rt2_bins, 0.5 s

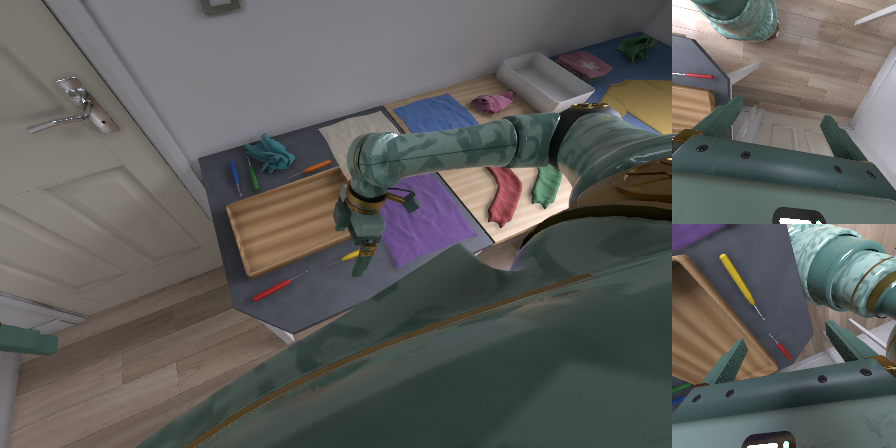R 293 -184 150, -12 28 -95, -94 27 19, 110. L 326 300 301, -1 0 -100, 17 99 0, 110. Base. Head -31 59. Camera 100 -35 652, 43 -27 -86, -52 -85 0

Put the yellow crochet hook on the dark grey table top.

0 148 93 129 82 106 160 0 128 128 128 128 128 128 0 128 128 128 128 128
